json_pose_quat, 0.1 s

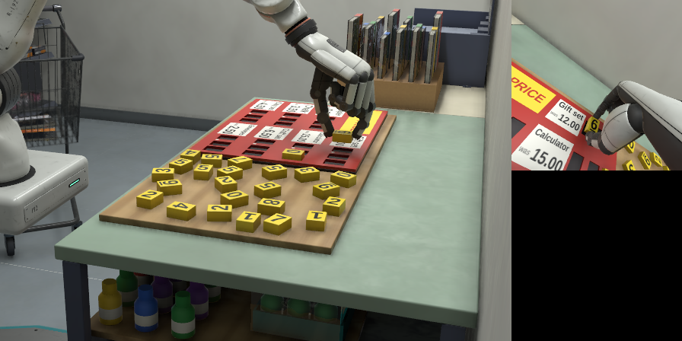R 755 157 927, 4 -1 -100, 100 -3 4, 19, tips 21 38 177, 22 93 178, 9 63 92, -15 60 82, -31 59 74. Base. Camera 950 -1244 1319, -24 91 -33, 96 26 2
{"arm": {"position": [0.755, 0.157, 0.927], "rotation": [0.016, 0.717, 0.697, 0.012], "gripper": 0.019, "thumb": [0.021, 0.038, 0.177], "index": [0.022, 0.093, 0.178], "middle": [0.009, 0.063, 0.092], "ring": [-0.015, 0.060, 0.082], "little": [-0.031, 0.059, 0.074]}, "base": [0.000, 0.000, 0.000]}

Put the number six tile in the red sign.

{"arm": {"position": [0.755, 0.158, 0.927], "rotation": [0.015, 0.716, 0.698, 0.015], "gripper": 0.003, "thumb": [0.022, 0.044, 0.175], "index": [0.023, 0.087, 0.177], "middle": [0.009, 0.063, 0.091], "little": [-0.030, 0.059, 0.074]}}
